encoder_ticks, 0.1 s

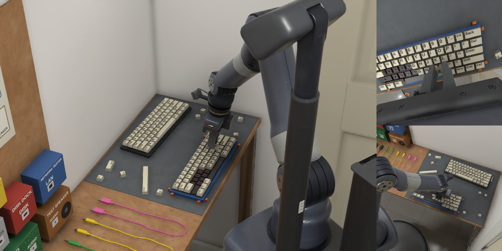R joints 6 37 99 8 38 -48, 491 -29 75, 12 7 -99, 58 -82 1, 14. Torso joints 497. Base. Camera -745 835 1252, 68 -43 -59, -54 -84 -2
2121,2469,3175,2140,2481,1503,14,497,0,0,2048

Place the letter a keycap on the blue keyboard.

2023,2433,3246,2126,2437,1620,10,497,0,0,2048
